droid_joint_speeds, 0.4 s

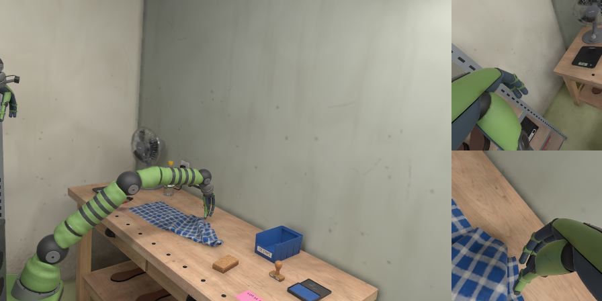R joints 77 21 16 58 4 52 -39, 356 -912 66, -5 -2 -100, 84 -55 -3, 30, tips 15 18 147, 23 63 144, 6 64 144. L joints -89 28 -60 34 -12 109 24, 361 20 508, 0 0 -100, -100 0 0, 118, tips 15 27 141, 23 -110 144, 6 -110 144. Torso joints 216. Camera -1447 -578 816, 95 -21 -21, -19 -98 10

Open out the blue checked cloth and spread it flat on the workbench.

[0.08, 0.26, 0.19, -0.41, 0.10, 0.44, -0.69, 0.74, 0.000, 0.000, 0.000, 0.000, 0.000, 0.000, 0.000, 0.000, 0.000, 0.00, 0.00, 0.00, 0.00, 0.00, 0.00, 0.00, 0.00, 0.000, 0.000, 0.000, 0.000, 0.000, 0.000, 0.000, 0.000, 0.000, 0.000]
